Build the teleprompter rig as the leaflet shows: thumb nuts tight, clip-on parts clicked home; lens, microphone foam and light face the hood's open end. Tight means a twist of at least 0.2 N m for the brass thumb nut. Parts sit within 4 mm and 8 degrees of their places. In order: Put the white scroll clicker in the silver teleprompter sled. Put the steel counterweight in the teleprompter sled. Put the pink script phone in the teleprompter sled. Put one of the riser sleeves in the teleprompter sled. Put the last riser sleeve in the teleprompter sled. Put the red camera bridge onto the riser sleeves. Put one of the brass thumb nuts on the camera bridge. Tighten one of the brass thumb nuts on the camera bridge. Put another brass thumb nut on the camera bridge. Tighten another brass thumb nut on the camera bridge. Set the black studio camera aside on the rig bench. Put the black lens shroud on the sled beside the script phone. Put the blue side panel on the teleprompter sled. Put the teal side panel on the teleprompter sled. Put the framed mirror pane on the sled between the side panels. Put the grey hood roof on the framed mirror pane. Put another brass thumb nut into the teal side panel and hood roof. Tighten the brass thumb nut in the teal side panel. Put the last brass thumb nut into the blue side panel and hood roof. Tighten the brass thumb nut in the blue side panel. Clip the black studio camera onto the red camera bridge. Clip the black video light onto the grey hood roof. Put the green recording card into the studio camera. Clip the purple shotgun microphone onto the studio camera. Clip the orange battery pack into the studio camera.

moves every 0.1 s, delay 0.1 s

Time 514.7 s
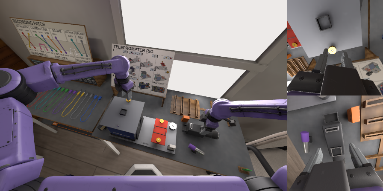C551 R588654314500600499524501597076e617536267 L470618346499600497417500556044e405549297 E500552

L462499514491458504500e496496496
L462506513491457503500e496500498
L463510513491458502500e495504499
L464513513491458501500
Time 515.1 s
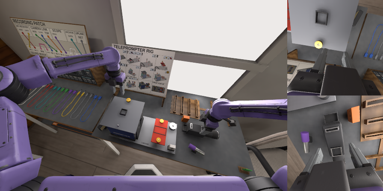C551 R588654314500600499524501597076e617536267 L459617350498599488402501518044e404548296 E500552

L465516513491458500500
L467523513491460499500
L470533512492464498500
L477545509494473498500
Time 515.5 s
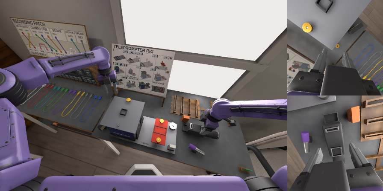C551 R588654314500600500524501597076e617536267 L447623354508597478406500466044e402551296 E500552

L486557506497484499500
L495565502e501534508
L499570501e505537509
L501571500
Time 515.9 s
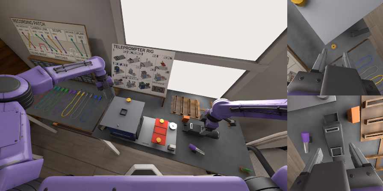C551 R588654314500600500524501597076e617536267 L442638356514596476414499449044e402558297 E500552

L500572500
L501566499
L501555499
L501538500
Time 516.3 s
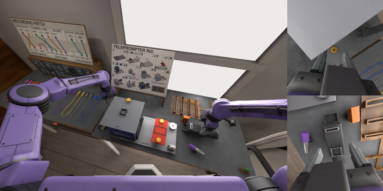C551 R588654314500600500524501597076e617536267 L442661356514596475414499449044e405570301 E500552

L501521500
hold
hold
hold
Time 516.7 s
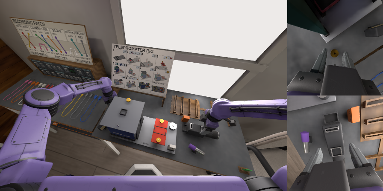C551 R588654314500600499524501597076e617536267 L442671356514596476414499449044e408576302 E500552

hold
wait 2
L499500500500493499500
L499500501500486499500
L499500501500480499500
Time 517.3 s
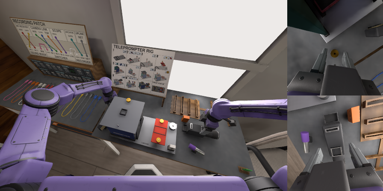C551 R588654314500600499524501597076e617536267 L442671356514596476415500448044e408576302 E500552

L499501501501479500500
L499505501501485500500
L499510500
L500514500500497500500
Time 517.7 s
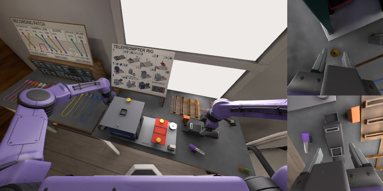C551 R588654314500600499524501597076e617536267 L442671356519596481427500431044e405574301 E500552

L501515500
L500513500
L500510500
L500507500
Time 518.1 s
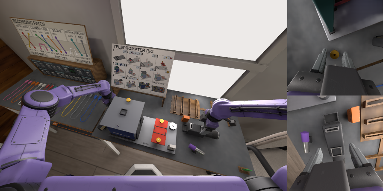C551 R588654314500600499524501597076e617536267 L442676356520596481429500429044e406577301 E500552

hold
hold
hold
L500500500500500500460
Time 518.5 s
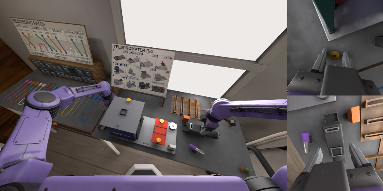C551 R588654314500600499524501597076e617536267 L442677356520596481429500429044e407578301 E500552

L500500500500500500460
L500500500500500500460
L500500500500500500490
L500498500500500500490
L500488500500500500490
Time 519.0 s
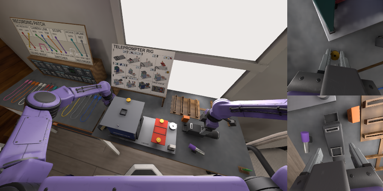C551 R588654314500600499524501597076e617536267 L442677356520596481429500429025e407578301 E500552

L500474500e489487496
L500455500e484476494
L499441499e482469492
L499432499e484462491
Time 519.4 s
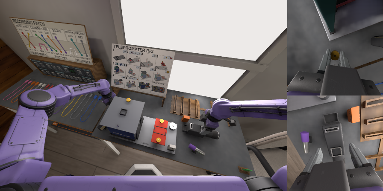C551 R588654314500600499524501597076e617536267 L442671356519596481429501429025e404574300 E500552

L500429499
L500429500
L500429499
L501429497499501500500
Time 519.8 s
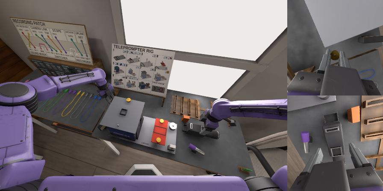C551 R588654314500600499524501597076e617536267 L442649357520596482429501429025e400562297 E500552

L503431492499502500500
L508438478499506500500e488471482
L514448463499511500500
L520463449499515500500
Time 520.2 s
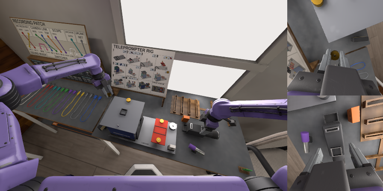C551 R588654314500600499524501597076e617536267 L443627354519596481428501431025e397551292 E500552

L524476440499518500500
L526486435499519500500
L527491434499520500500e486492483
L527493433499520500500
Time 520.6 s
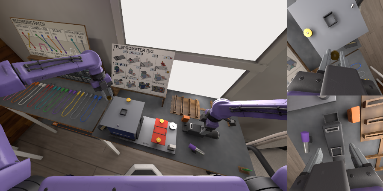C551 R588654314500600499524501597076e617536267 L450617337515596478417501444025e391545285 E500552

L527494433499520500500
L527498433499520500500
L526503435499519500500
L521512448499515500500
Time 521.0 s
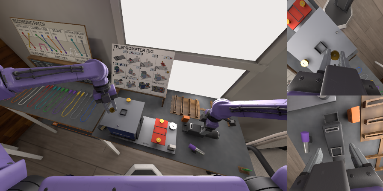C551 R588654314500600499524501597076e617536267 L459615316510596476407501464025e389542281 E500552

L514518463499511500500
L507516480
L503509491499503499500
L501503497
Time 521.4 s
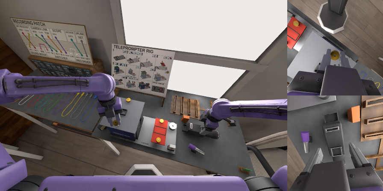C551 R588654314500600499524501597076e617536267 L465620302506596474402500478025e389542282 E500552

hold
hold
hold
L500501501
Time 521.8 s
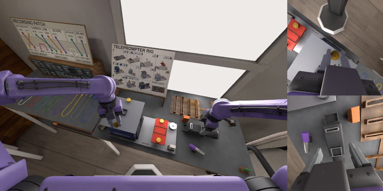C551 R588654314500600500524501597076e617536267 L465620302507596473402501478025e389542282 E500552

L499503502
L499505503500500501500
L499506503
L500507503
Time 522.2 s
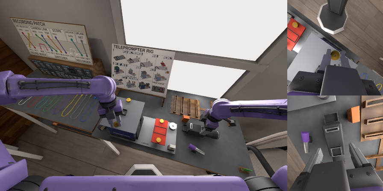C551 R588654314500600499524501597076e617536267 L465621302506596473402500478025e390543282 E500552

L500507504500499500500e501506504
L500507504e500506503
L499507503e500506503
L499507501e500504502
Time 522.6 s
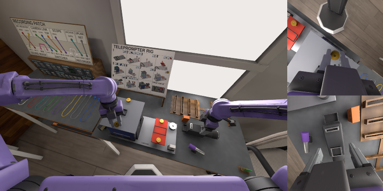C551 R588654314500600499524501597076e617536267 L465624303506596473403500478025e390544283 E500552

L500507500e502503503
L500507499e501503502
L500507499e501503502
L500506500e501503502
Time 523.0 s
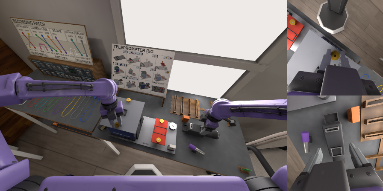C551 R588654314500600499524501597076e617536267 L465626304506596473403500478025e390545284 E500552

L500504500e501502502
L500502500e501501501
Le501501501
hold
hold
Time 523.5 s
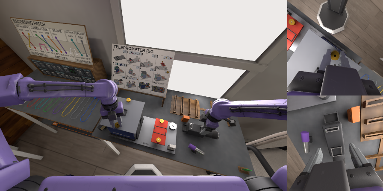C551 R588654314500600500524501597076e617536267 L465627304506596473403500478025e390546285 E500552

L500500500
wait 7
L500500500500500500515
hold
hold
hold
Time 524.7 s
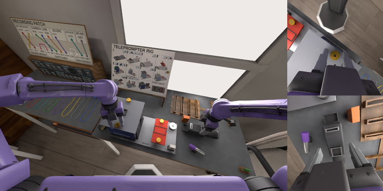C551 R588654314500600499524501597076e617536267 L465627304506596473403500478040e390546285 E500552

L500500500501500500500
L500502500507500502500
L499504501514500504500
L499505501521500505500
L499504501523500505500
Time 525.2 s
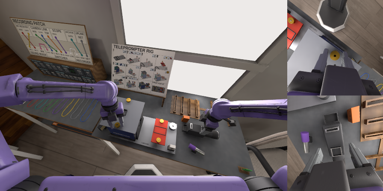C551 R588654314500600499524501597076e617536267 L465628304505598479403500478040e391544284 E500552

L500502501518500504500
hold
hold
hold
